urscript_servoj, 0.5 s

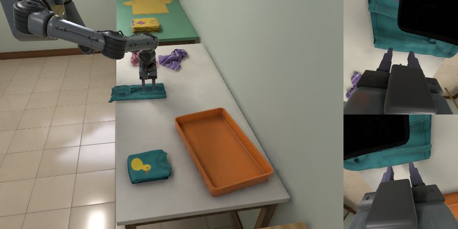R joints 73 16 -100 76 -70 -10 60, 492 -63 75, -1 5 -100, 100 -1 -1, 44. L joints 15 -10 -16 85 -10 -102 -63, 494 53 75, 0 -5 -100, -100 1 0, 44. Torso joints 488. Base. Camera 477 -1369 933, 9 77 -63, 99 -11 0
servoj([1.2799, 0.2843, -1.7373, 1.3321, -1.2207, -0.1786, 1.0389]) # right
rq_move(135) # right
servoj([0.2660, -0.1683, -0.2710, 1.4799, -0.1777, -1.7743, -1.1044]) # left
rq_move(136) # left
set_torso([0.488])
set_base([0.000, 0.000, 0.0000])

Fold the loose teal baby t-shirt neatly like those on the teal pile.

servoj([1.2858, 0.1968, -1.7521, 1.0966, -1.1944, -0.1065, 0.9053]) # right
servoj([0.3938, -0.1804, -0.2373, 1.2846, -0.1773, -1.6982, -1.1190]) # left
set_base([0.000, 0.000, 0.0001])
